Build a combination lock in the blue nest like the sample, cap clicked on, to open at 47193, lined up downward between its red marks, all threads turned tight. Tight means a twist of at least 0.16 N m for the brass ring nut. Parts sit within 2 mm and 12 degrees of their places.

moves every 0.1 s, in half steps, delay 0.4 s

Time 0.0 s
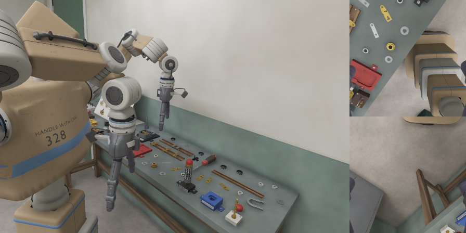C520 R474587362500600500513500599126t500426646i500574647e436508323 L496578458500600500487500401126t500575646i500426647e455502496

R497498501 L497498501
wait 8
Rt500501500i500499500
Rt500512500i500488500
hold
Rt500510499i500490499
Rt500507499i500490499
Rt500506500i500489500
Rt500506500i500488500
Rt500506500i500488498
Rt500507500i500488494
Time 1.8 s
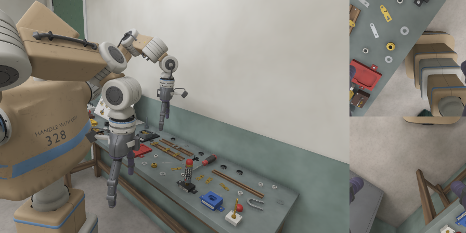C520 R474587362500600500513500599107t500438646i500561647e436508323 L496578458500600500487500401126t500575646i500426647e455502496

Rt500508500i500487488
Rt500508500i500487486
Rt500508496i500489490
Rt500508493i500490495
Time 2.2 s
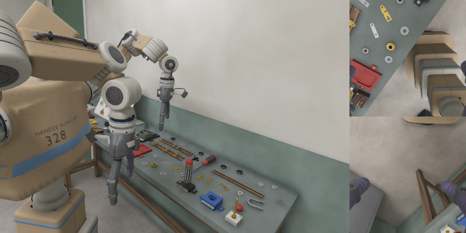C520 R474587362500600500513500599085t500446646i500548646e436508323 L496578458500600500487500401126t500575646i500426647e455502496

Rt500508490i500490499
Rt500512488i500494500
Rt500510491i500496500
Rt500508495
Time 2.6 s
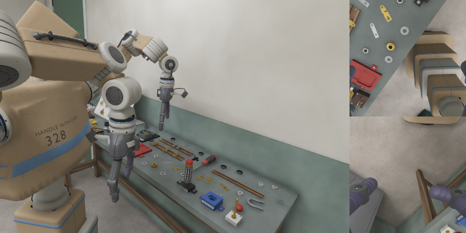C520 R474587362500600500513500599058t500456645i500531632e436508323 L496578458500600500487500401126t500575646i500426647e455502496

Rt500506498
Rt500505500
Rt500506500
Rt500504500
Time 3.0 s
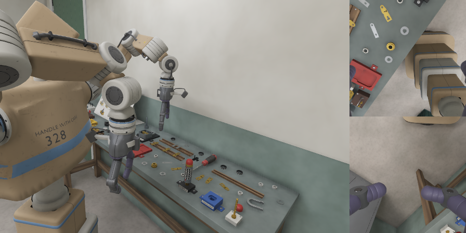C520 R474587362500600500513500599036t500469632i500522631e436508323 L496578458500600500487500401126t500575646i500426647e455502496

hold
hold
hold
hold
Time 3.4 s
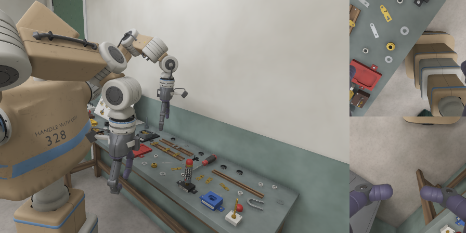C520 R474587362500600500513500599029t500476630i500522631e436508323 L496578458500600500487500401126t500575646i500426647e455502496

hold
R496496500
hold
R496496500
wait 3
R497492501e510506497 L496492500
R497478501e521510491 L496478500e507490499
R496462499e523500492 L498462499e512478498
R496452499e513476499 L498450499e510470496
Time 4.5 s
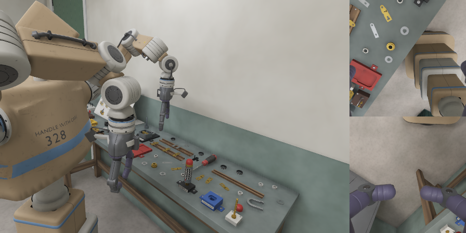C520 R474587362500600500513500599026t500478630i500522631e436508323 L496578458500600500487500401126t500575646i500426647e455502496

R497448501e504460506 L496446500e509466495
R496450500e501456507 L496450500e510468496
R497458501e503460503 L497460501e514472497
R497474501e506472500 L498476499e517482500
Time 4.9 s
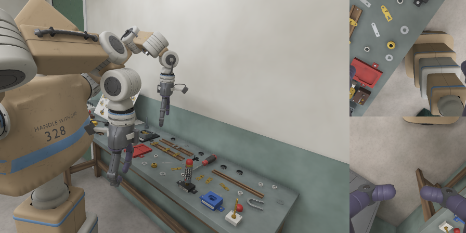C520 R474581362500600500513500599026t500478630i500522631e438508322 L496572458500600500487500401126t500575646i500426647e455499496

R497492501 L498492499e513498499
hold
hold
hold
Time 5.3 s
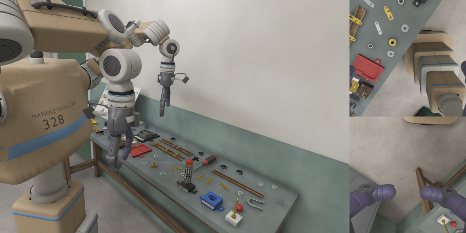C520 R474572362500600500513500599026t500478630i500522631e438499322 L495563458500600500487500401126t500575646i500426647e457492497

hold
B500500502
B500500509
B500499519
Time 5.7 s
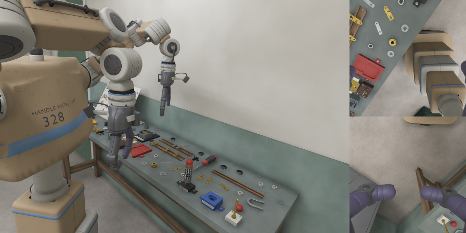C520 R474572362500600500513500599026t500478630i500522631e439498322 L496563458500600500487500401126t500575646i500426647e458492497

B500498530
B500498540
B500498548
B499497556
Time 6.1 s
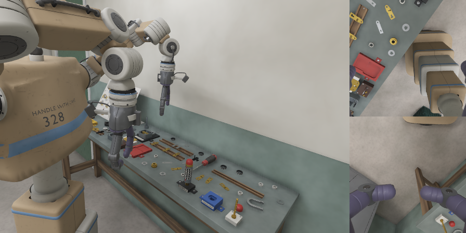C520 R475572363500600500511500599026t500478630i500522631e440498322 L495563459500600500489500401126t500575646i500426647e457491498

B499496564
B500496571
B500496575
B500496579
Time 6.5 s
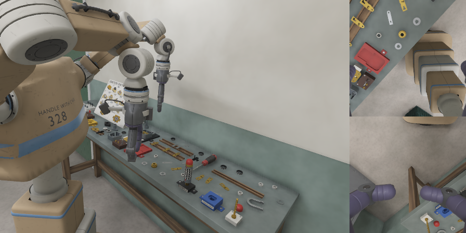C520 R481572373500600500499500600026t500478630i500522631e450498328 L489563471500600500501500400126t500575646i500426647e448491504

B500496580
B500496581
B499496581
B499496581
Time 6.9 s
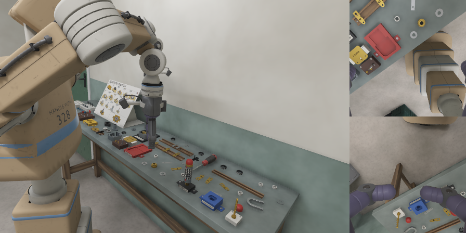C520 R489572392500600500478500597026t500478630i500522631e468498340 L476563489500600500522500403126t500575646i500426647e429491513

B500496577
B500496570
B500497564
B499497560
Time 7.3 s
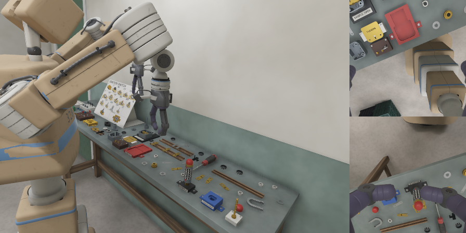C520 R492572415500600500455500589026t500478630i500522631e484498359 L456563506500600500545500411126t500575646i500426647e406491518

B499497550
B500498541
B500498533
B500499522
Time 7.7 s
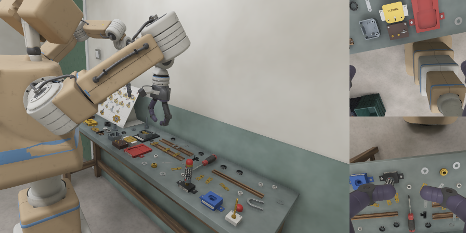C520 R491572435500600500437500578026t500478630i500522631e494498379 L437563516500600500563500422126t500575646i500426647e384491517

B500499512
hold
hold
hold
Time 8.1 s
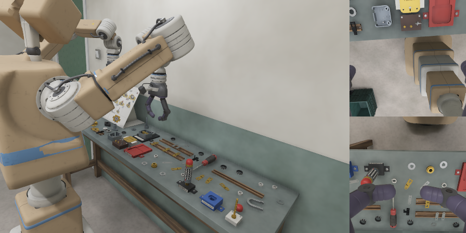C520 R488572445500600500429500570026t500478630i500522631e499498392 L425563520500600500571500430126t500575646i500426647e371491515

hold
hold
R513506488e504500491
R531516475e508496475
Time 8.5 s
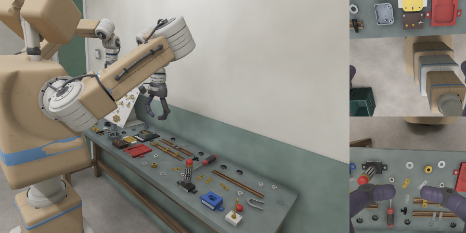C520 R488572446500600500428500569026t500478630i500522631e499498394 L424563520500600500572500431126t500575646i500426647e369491514

R552526462e512494460
R566532454e513494453
R575536447e521508453
R580540444e530524455
R582542443e531532459
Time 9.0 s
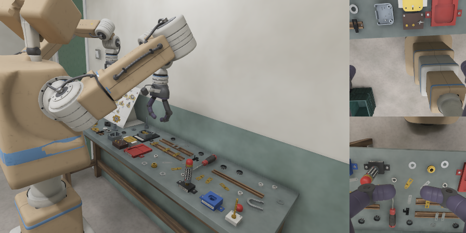C520 R491574444500600500428500570026t500478630i500522631e500497391 L423563521500600500572500431126t500575646i500426647e370491514

R581540446e526532464
R579540446
R579540444
R577538447
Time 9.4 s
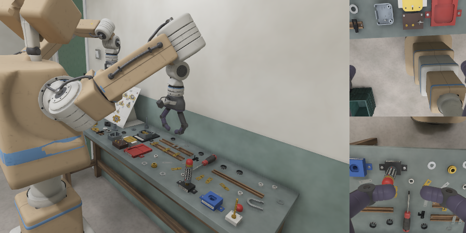C520 R507582434499600500428500569026t500478630i500522631e505499380 L424563520500600500572500431126t500575646i500426647e370491514

R579540446
R580540448
R579540446e518542491
R579538446e517546495
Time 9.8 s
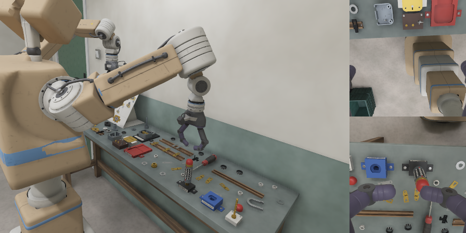C520 R524591422499600500428499569026t500478630i500522631e510506372 L424563520500600500572500431126t500575646i500426647e370491514

R577538447e516546504
R572536452e512542515
R564530459e511540526
R550522468e508538525
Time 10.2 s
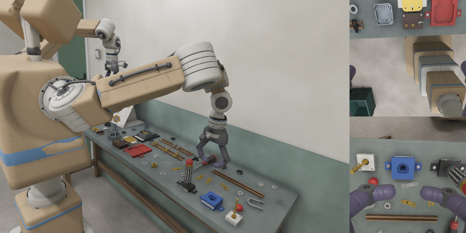C520 R542600411499600500428499569026t500478630i500522631e514514368 L424563520500600500572500431126t500575646i500426647e370491514

R530514482
R513506493
R501498498
hold
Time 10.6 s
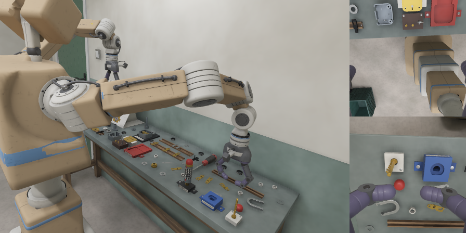C520 R559609400499600500428499569026t500478630i500522631e517523369 L424563520500600500572500431126t500575646i500426647e369491514

hold
hold
hold
hold
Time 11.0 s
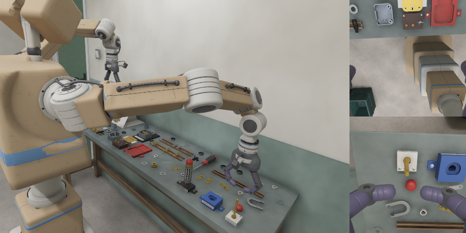C520 R563611397500600500428500569026t500478630i500522631e517526371 L424563520500600500572500431126t500575646i500426647e369491514

R492496502
hold
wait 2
R496506499500528500500
R498516499500556500500
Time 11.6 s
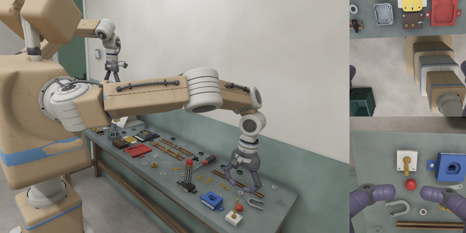C520 R563611398500600500428500569026t500478630i500522631e517526371 L424563520500600500572500431126t500575646i500426647e370491514

R497522497500574500500
R497526495500580500500
R497530495499582498500
R497532497499576498500
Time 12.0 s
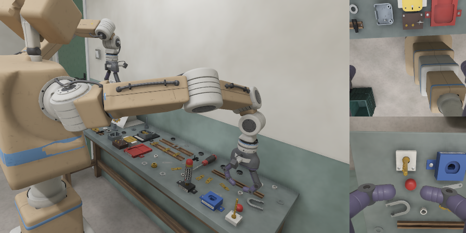C520 R563612398500600500433500574026t500478630i500522631e517527371 L424563520500600500572500431126t500575646i500426647e369491514

R497542497500548500500
R496550499502518499500
R496548501
R496540499
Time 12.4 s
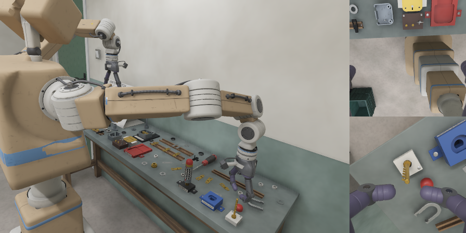C520 R563618397500600500484500599026t500478630i500522631e518533371 L424563520500600500572500431126t500575646i500426647e369491514

R496528499
R496516499
hold
R496498499
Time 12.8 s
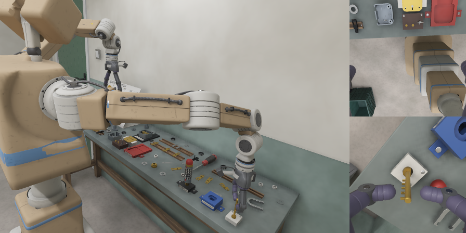C520 R564629397500600500506500600026t500478630i500522631e519539372 L424563520500600500572500431126t500575646i500426647e369491514

hold
hold
hold
hold
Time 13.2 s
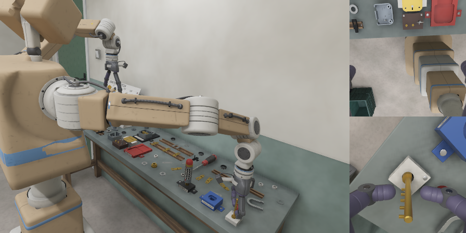C520 R564634397500600500506500600026t500478630i500522631e519542373 L424563520500600500572500431126t500575646i500426647e369491514

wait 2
Rt500503500i500495500
R493496498
Rt500503500i500495500
Rt500503500i500495500
Rt500503500i500495500
Rt500503500i500495500
Rt500504500i500495500
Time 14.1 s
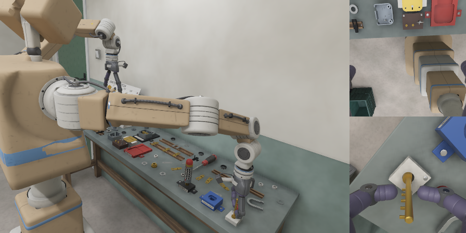C520 R563634397500600500506500600020t500481630i500518631e519542373 L424563520500600500572500431126t500575646i500426647e369491514

Rt500504500i500495500
Rt500504500i500495500
Rt500500499i500498498
Rt500501498i500496497
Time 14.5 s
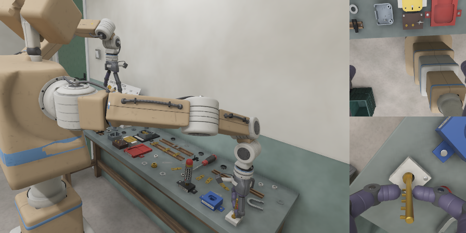C520 R563634397500600500506500600011t500484630i500512631e519542372 L424563520500600500572500431126t500575646i500426647e369491514

hold
Rt500503499i500495498
Rt500503499
hold
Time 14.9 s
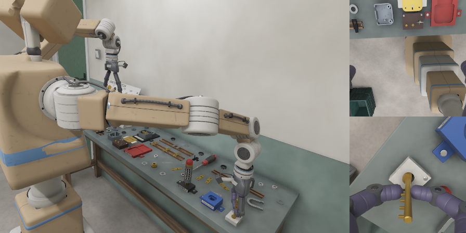C520 R563633397500600500506500600007t500486630i500510631e519542372 L424563520500600500572500431126t500575646i500426647e369491514

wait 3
R496472499
R491450504500504500500
R469452525505528497500
R446466547510554491500e501484448
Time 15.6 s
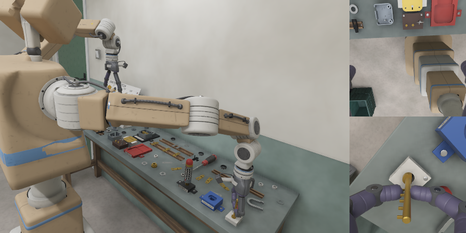C520 R563634397500600500506500600006t500486630i500509631e519542372 L424563520500600500572500431126t500575646i500426647e369491514

R436480562516570490500e498496453 Le506502498
R431492570519576493500e501506471
R441500559517564495500
R459496542514546498500
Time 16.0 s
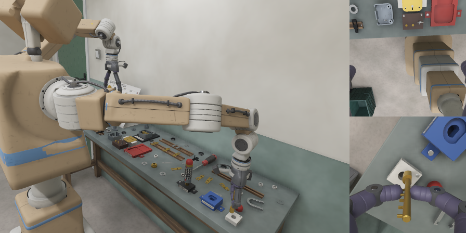C520 R560626400502600503520497598006t500486630i500509631e519538368 L424563520500600500572500431126t500575646i500426647e369491514

R476498521508524500500
hold
R496496499
hold
